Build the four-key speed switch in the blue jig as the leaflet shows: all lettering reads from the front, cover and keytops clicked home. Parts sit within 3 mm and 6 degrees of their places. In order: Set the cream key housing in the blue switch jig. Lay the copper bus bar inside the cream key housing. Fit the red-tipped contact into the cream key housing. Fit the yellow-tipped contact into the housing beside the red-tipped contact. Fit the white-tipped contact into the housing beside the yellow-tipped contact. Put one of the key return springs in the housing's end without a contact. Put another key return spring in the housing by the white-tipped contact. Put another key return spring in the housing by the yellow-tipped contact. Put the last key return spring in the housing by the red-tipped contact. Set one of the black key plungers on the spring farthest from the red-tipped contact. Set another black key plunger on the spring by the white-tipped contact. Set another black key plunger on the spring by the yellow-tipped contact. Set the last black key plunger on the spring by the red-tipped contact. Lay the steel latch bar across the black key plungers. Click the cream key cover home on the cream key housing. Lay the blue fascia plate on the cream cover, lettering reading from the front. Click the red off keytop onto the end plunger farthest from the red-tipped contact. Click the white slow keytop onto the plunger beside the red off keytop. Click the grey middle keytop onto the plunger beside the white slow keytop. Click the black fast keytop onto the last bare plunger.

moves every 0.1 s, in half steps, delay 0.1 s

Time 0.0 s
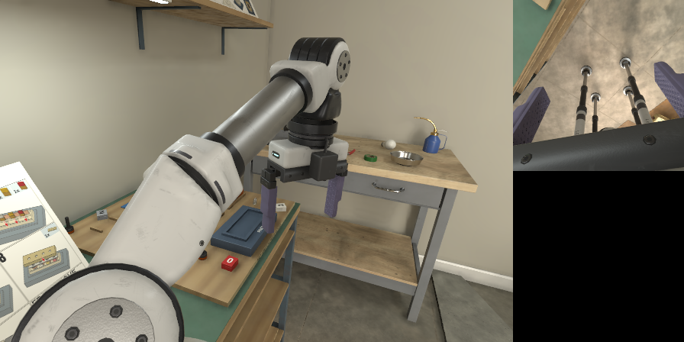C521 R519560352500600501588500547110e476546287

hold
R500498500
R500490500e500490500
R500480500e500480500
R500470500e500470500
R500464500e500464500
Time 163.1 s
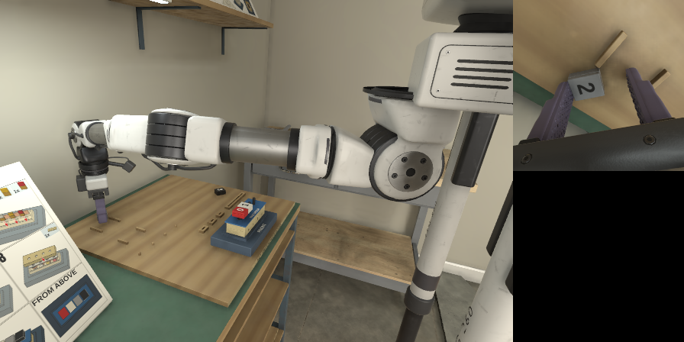C521 R398607429500600500549500413042e467534373

R500500500500500500465
hold
R500500500
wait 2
R502482499
R504460499500504500500
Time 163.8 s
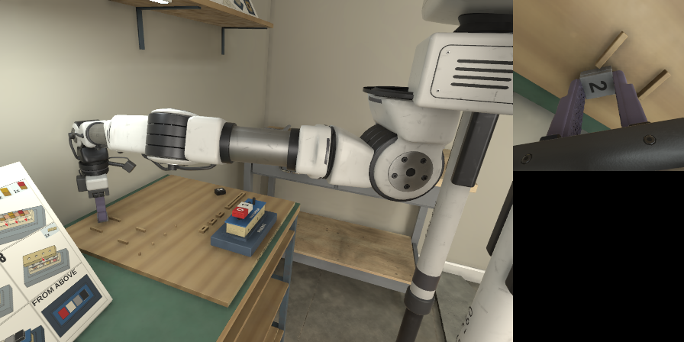C521 R398607429500600500549500413031e467534373

R519432495500516500500
R538418492499532498500
R562418490499552498500
R582432490500570497500
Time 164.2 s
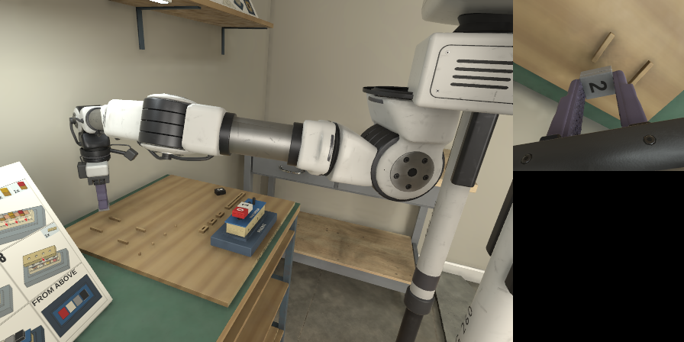C521 R403594428499600500536500407031e467523364

R598454487500580497500
R604468487500582497500
R608480489500582497500
R608486489500582497500e511486441
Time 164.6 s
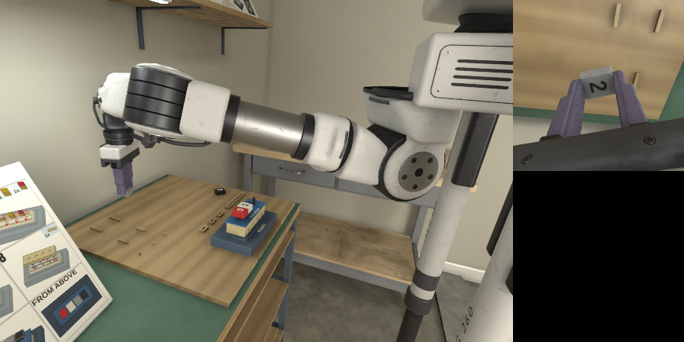C521 R422584426499600500482500402031e469515349

R608490489499584498500
R608490489499584498500
R609488491500584497500
R609488491500582497500
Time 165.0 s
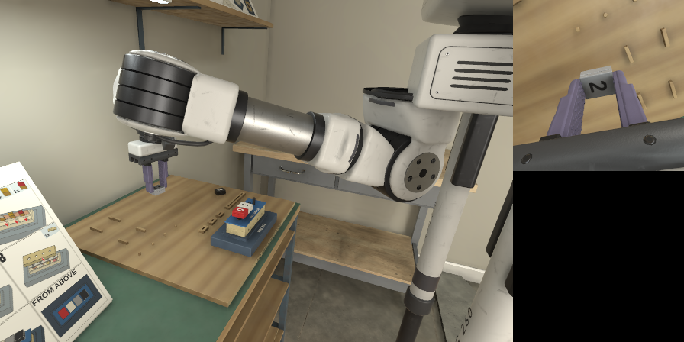C521 R444582424499600499431499428031e472512339

R609488494500584497500
R609488494500584497500
R610488492500584497500
R610488492502582499500
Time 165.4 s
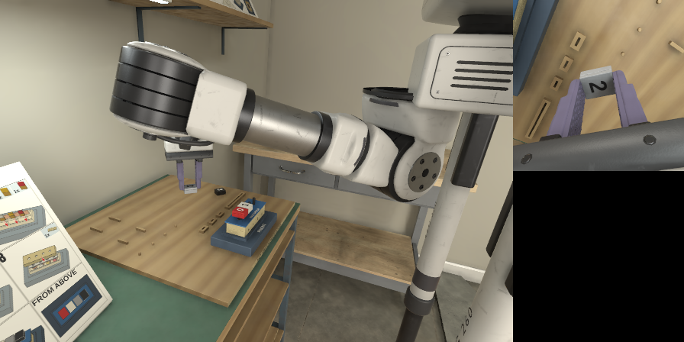C521 R465579423499600500403499477031e473511334

R613488493502578499500
R611488494500570497500
R601496494499550498500
R583504497499530498500
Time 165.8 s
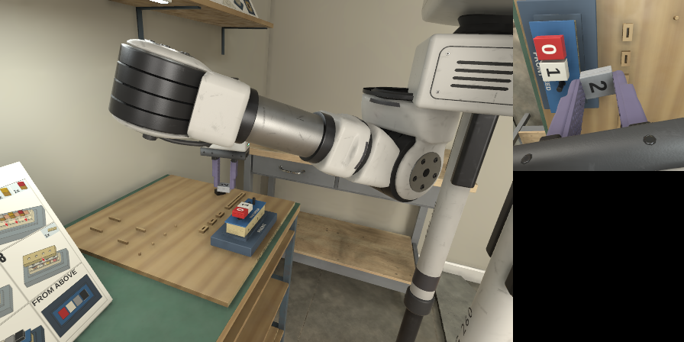C521 R485577422499600500403499524031e474510333

R553514498500514500500
R524518501
R507518502
R501512502
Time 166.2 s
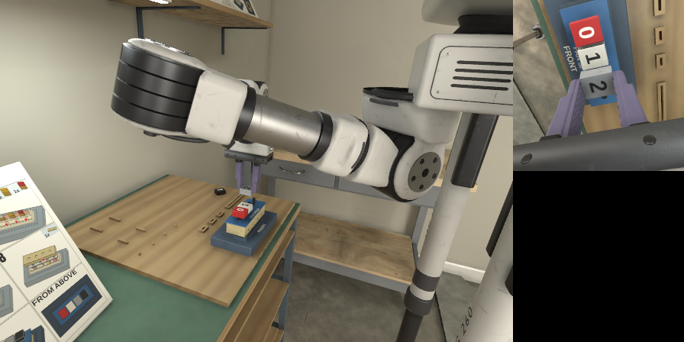C521 R497580422499600500407499538031e473511336

hold
hold
hold
R505514512
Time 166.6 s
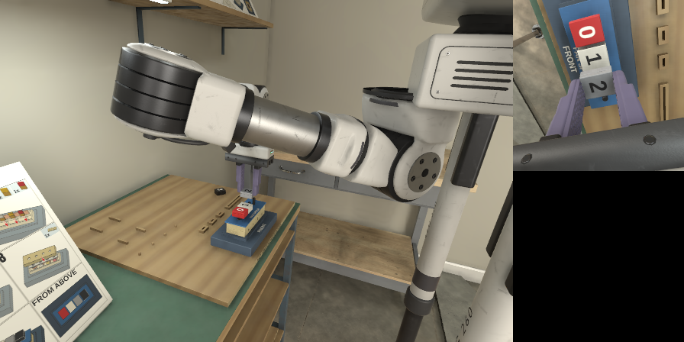C521 R497581422499600500407499538031e473511336

R508528522
R506530521
R502520509
R501514502
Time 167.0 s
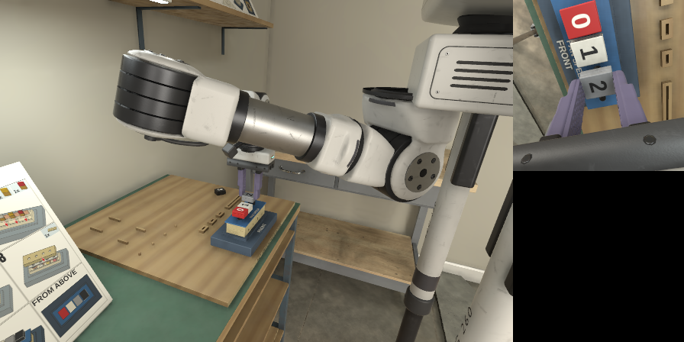C521 R498586425499600500407499538031e471513341

R502512499
R500514500
R500514500
hold
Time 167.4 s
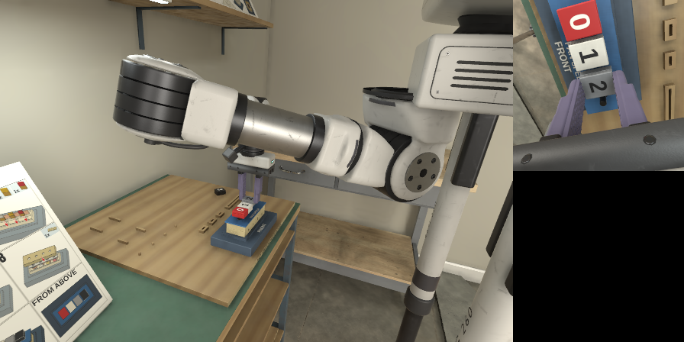C521 R498589425499600500407499538031e470514341

hold
hold
R500510500
R500520500
R499526498
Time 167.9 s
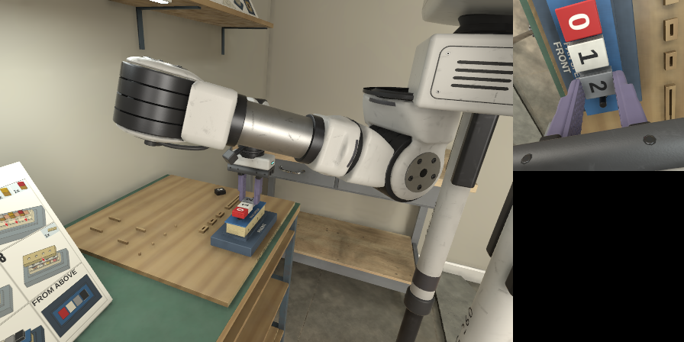C521 R498589425498600501407498538031e470515342

R499532498
R499532498
R499530498
R499518498
R499504498
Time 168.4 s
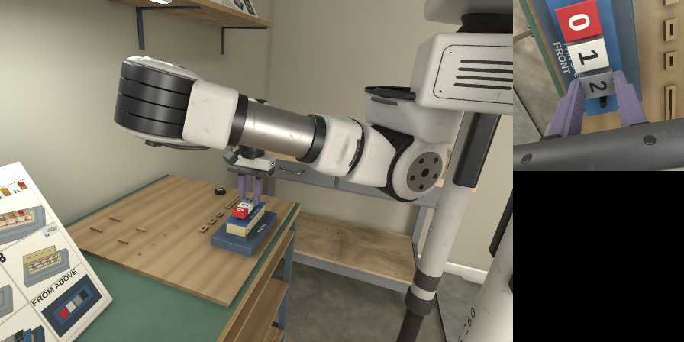C521 R498589425498600501407498538031e470515342

R500502500
hold
R500502500500500500500
hold
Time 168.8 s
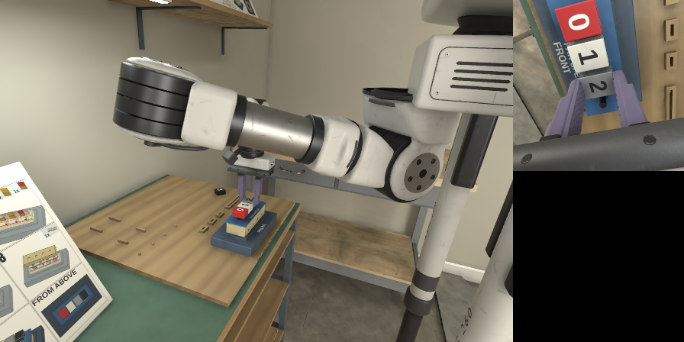C521 R498589425499600500407499538031e470515342

hold
R500502500500500500510
hold
hold
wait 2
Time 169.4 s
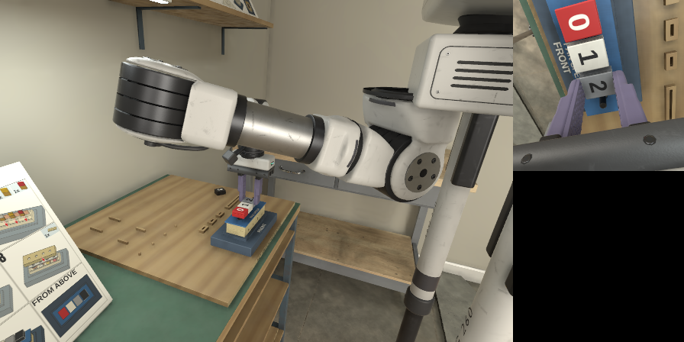C521 R498589425499600500407499538040e470515341

hold
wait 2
R500484500
R497468505500506500500
R484466528500526500500
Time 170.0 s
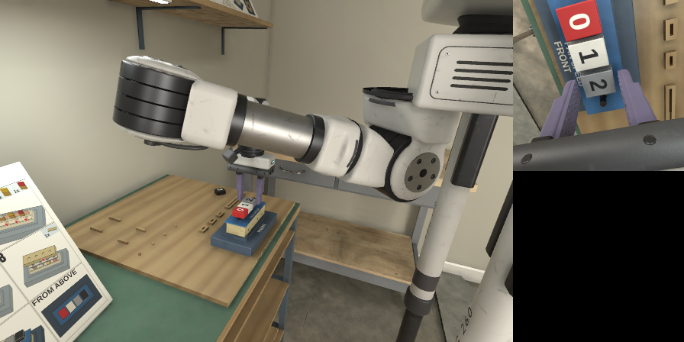C521 R498586425499600500408499539041e471513341

R473478556499552498507
R467496576499578498500
R468510581500594500500
R467518579502602499500
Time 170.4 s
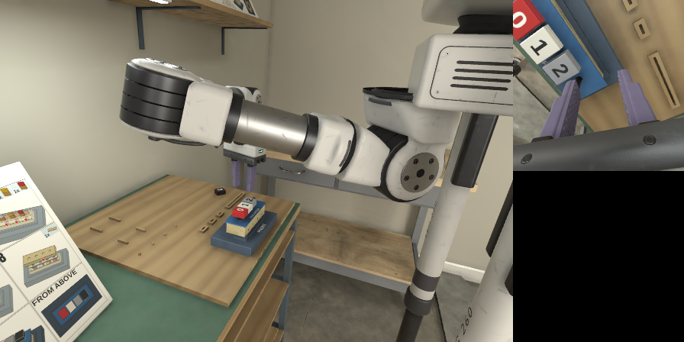C521 R492584439500600500436500577048e468517353

R465518580502604499500
R464518582503606500500
R464518582501606502500
R464520582501604502500
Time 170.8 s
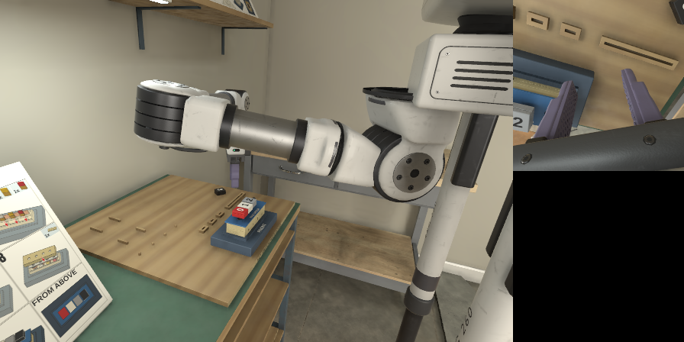C521 R484588455500600500504500600048e467524367

R463520584501604502500
R462522586501604502500
R463524584501602502500
R466538572501582502500
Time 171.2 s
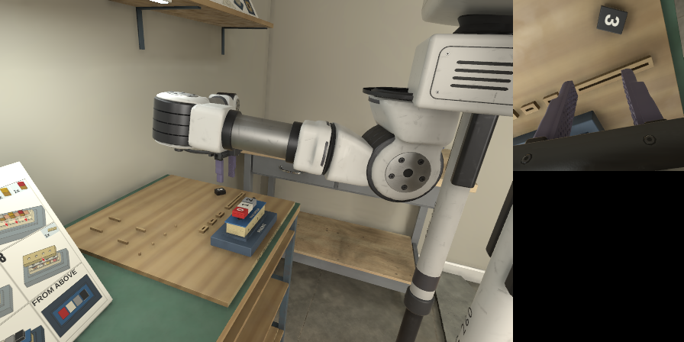C521 R477592471500600500568500573048e469529382

R472550557501558502500
R481546534501532502500
R491534515
R498518504
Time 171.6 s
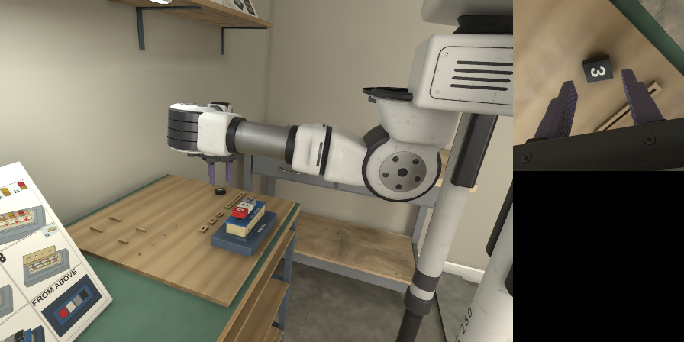C521 R473601479499600500586500551048e471534390

R500512500
R500504500500500500500
hold
hold
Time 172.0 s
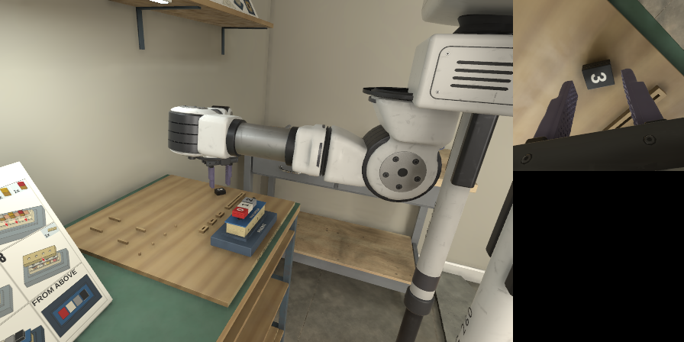C521 R473602479499600500586500551048e471535390

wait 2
R500506500
R499512498
R499520498
R500522500
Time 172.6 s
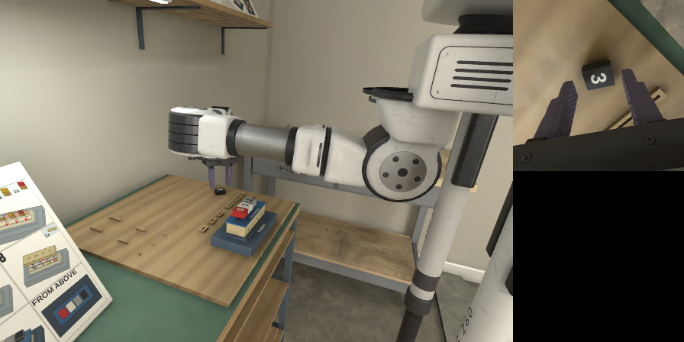C521 R473603479499600500586500551048e471536390

R500520500
R500512500
hold
R500502500
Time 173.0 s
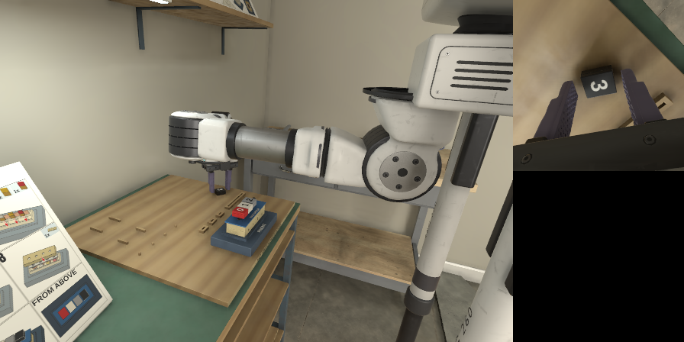C521 R472607479499600500586500551048e471537390

R500502500500500500460
R500502500500500500460
R500502500500500500460
hold
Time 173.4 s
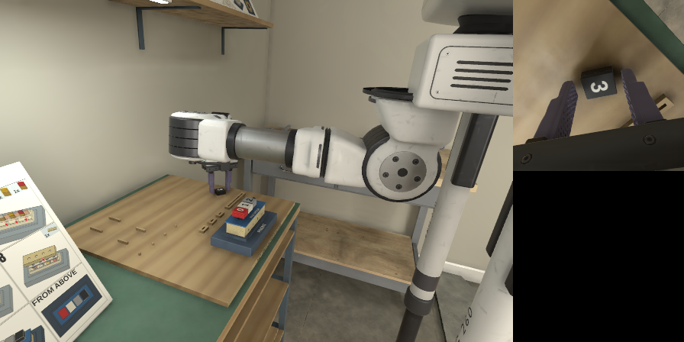C521 R472607479499600500586500551048e471538390

hold
R500500500500500500464
hold
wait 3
R502482499500498500500
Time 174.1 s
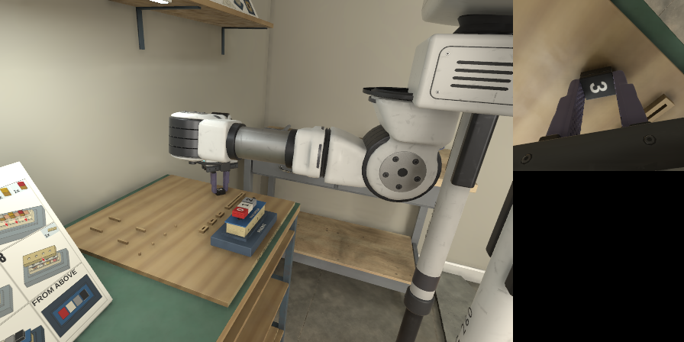C521 R472607479499600500586500551031e471538390

R503462495500490500500
R509436482500468500500
R516422466500442500500
R524422447500418500500
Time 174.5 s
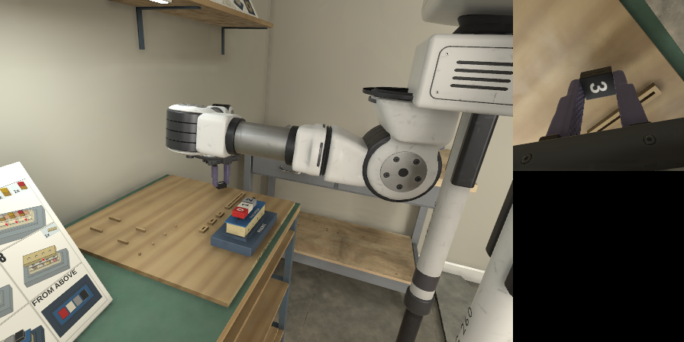C521 R474596476499600500573500568031e470531386

R531434433499404498500
R536450424499398498500
R541462420499396498500e490472428
R544472418499396498500
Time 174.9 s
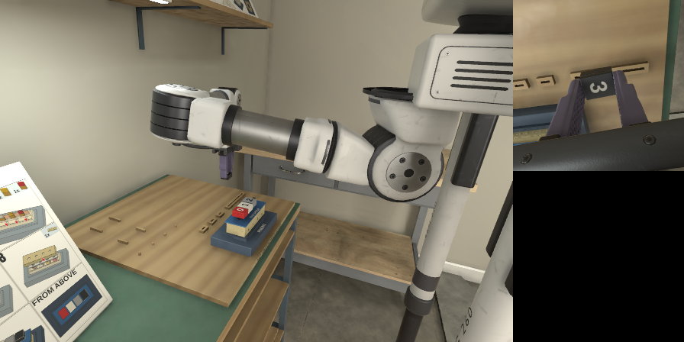C521 R482585462499600500513500599031e468523373

R545476416499396498500
R546478418500398500500
R545478419500398500500
R542478419499396498500
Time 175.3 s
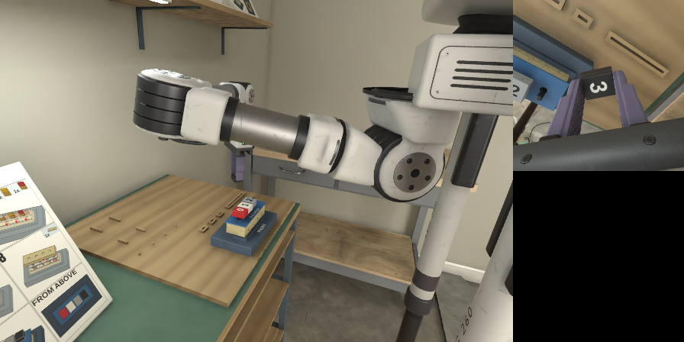C521 R490581447499600501453499588031e467519362

R541480420499400498500
R538488427500422500500
R533496439500448500500
R521508462500472500500
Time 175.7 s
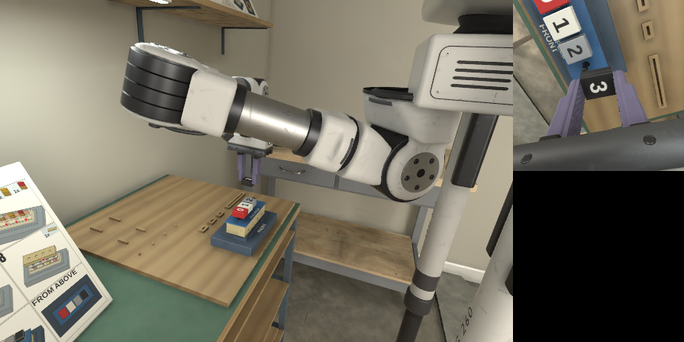C521 R499578431499600501409498542031e471510346

R510516484
R503516497
R500510500
R500504500
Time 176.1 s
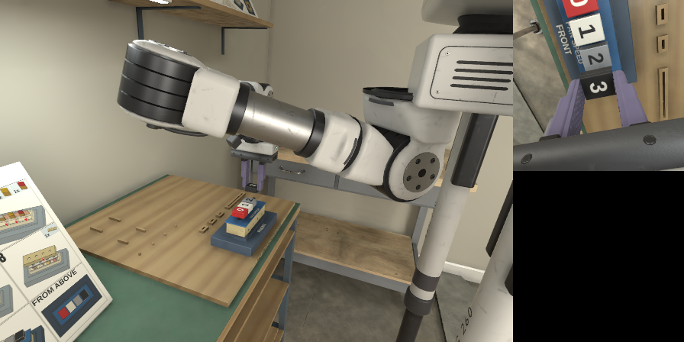C521 R500581429499600501407499538031e471510345

R500502500
hold
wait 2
R505514512
R509528524
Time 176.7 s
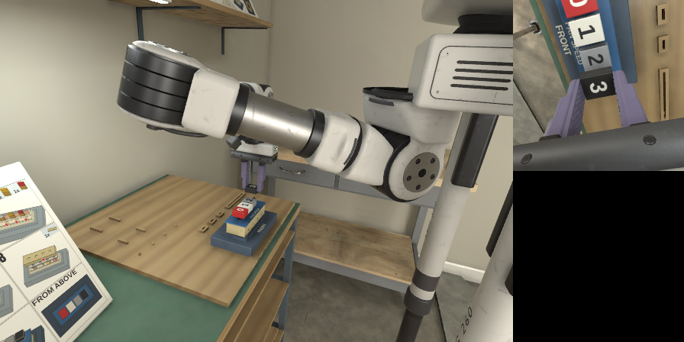C521 R500581429499600501408499538031e471511346

R508530519
R502520509
R500514500
R500512500
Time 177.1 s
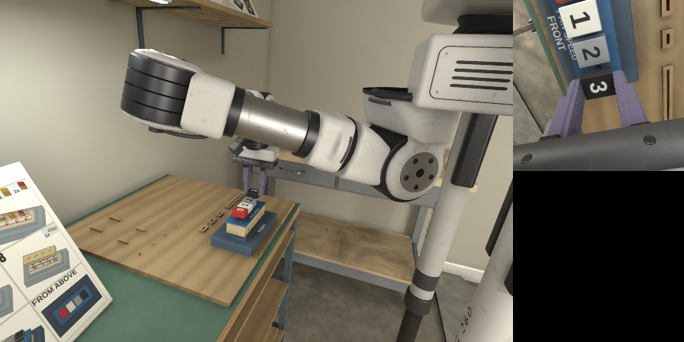C521 R501586432499600501408499538031e469513349

R500514500
R500514500
R502510499
hold
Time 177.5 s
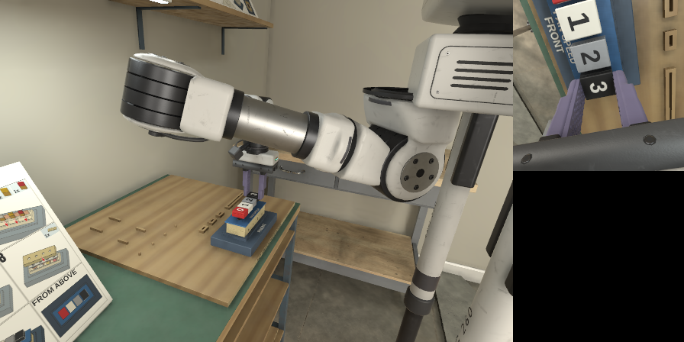C521 R501589432499600501408499538031e469514350

hold
hold
R500510500
R500518500
R500526500
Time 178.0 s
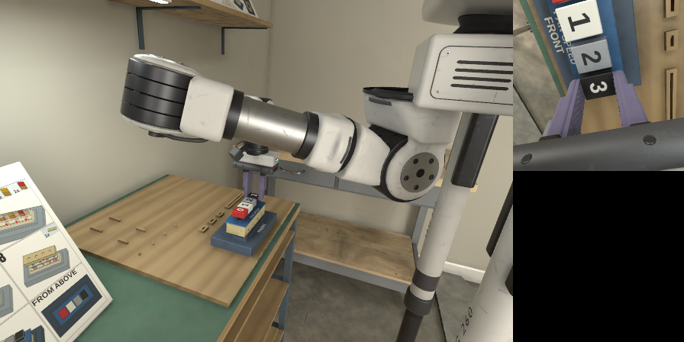C521 R501589432499600501408498538031e469514350

R500532500
hold
hold
R500516500
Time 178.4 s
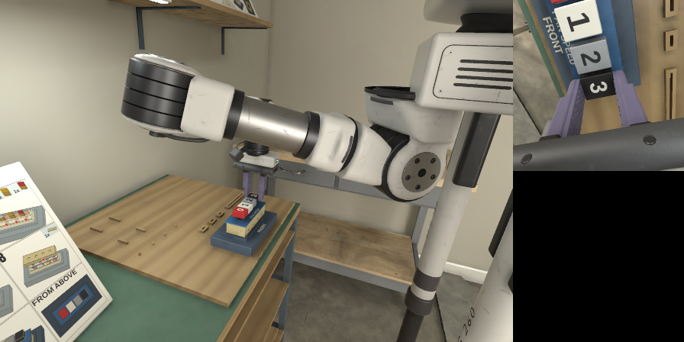C521 R501589432498600501408498538031e469514350

R499504498
R500500500
hold
hold
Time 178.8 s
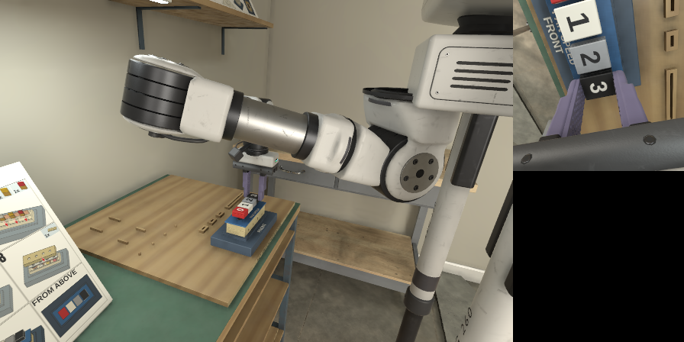C521 R501589432499600501408499538031e469514350

hold
R500500500499498498510
R500500500500498500509
R500500500500500500500
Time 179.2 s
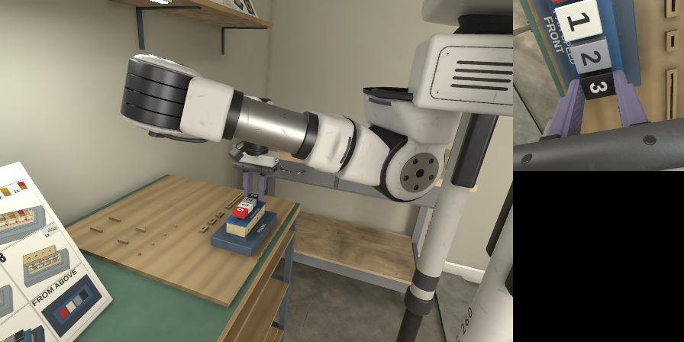C521 R501589432499600500407499537031e469514350

hold
hold
hold
R500494500
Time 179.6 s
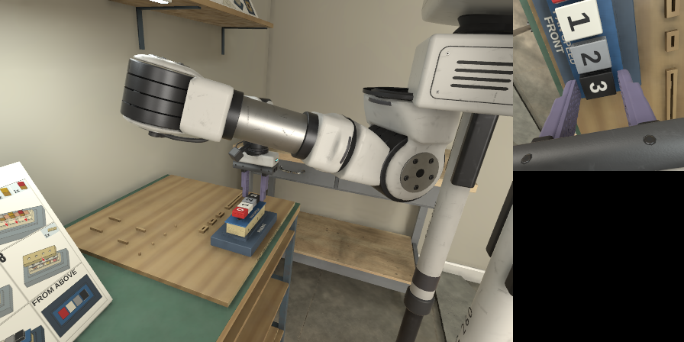C521 R501589432499600500407499538040e469514350

R500482500
R500462500
R499442498
R497428500
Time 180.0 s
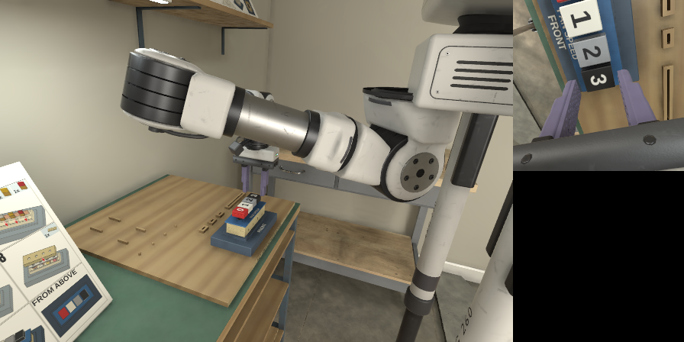C521 R501584432499600501407499538040e470512349

R498424501
R498434501
R500452500
R500472500
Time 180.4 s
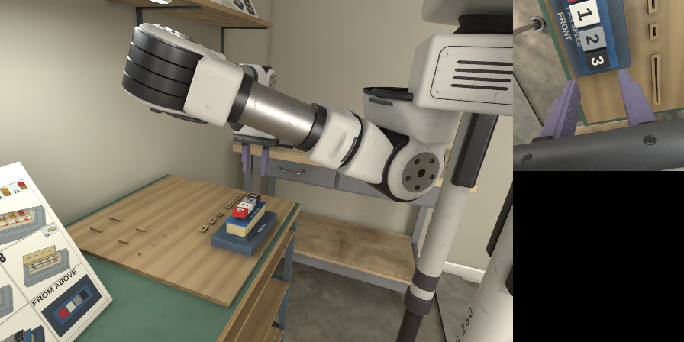C521 R501569432499600501407499538040e472505347

R500488500
hold
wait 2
R501500502
hold
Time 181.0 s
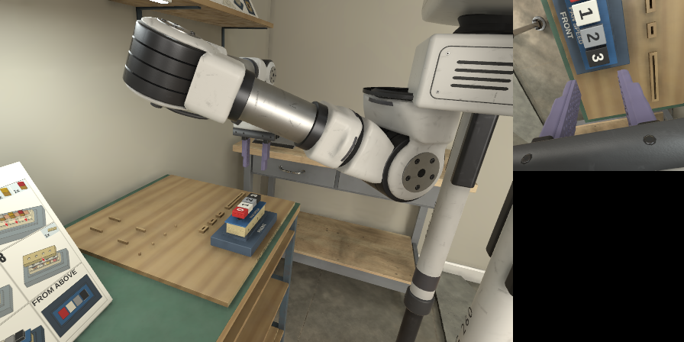C521 R501567432499600500407499538040e473504347

hold
hold
hold
hold
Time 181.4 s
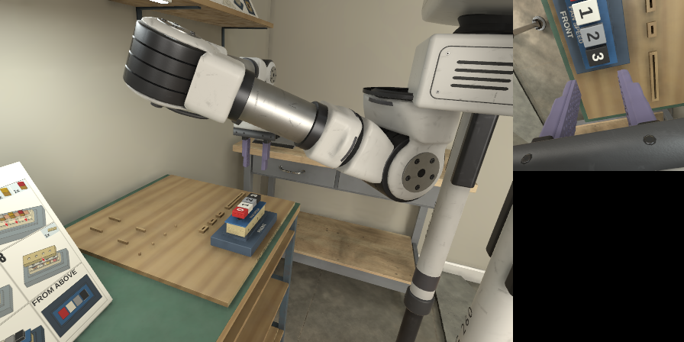C521 R501567432499600500407499538040e473504347

hold
hold
hold
hold
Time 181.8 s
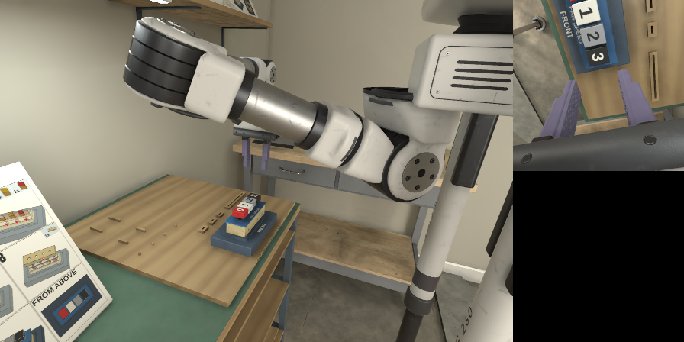C521 R501567432499600500407499538040e473504347

done
